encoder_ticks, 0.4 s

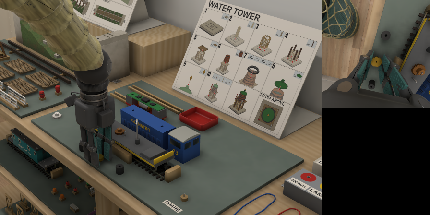R joints 144 1 40 110 -33 -47 126, 611 93 32, 0 0 -100, 93 37 0, 26. Torso joints 439. Camera 394 -1005 734, 29 84 -46, 94 -33 -1
3685,2064,2507,3302,1675,1518,3480,26,439

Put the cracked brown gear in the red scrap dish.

3686,2065,2508,3302,1676,1518,3479,35,439
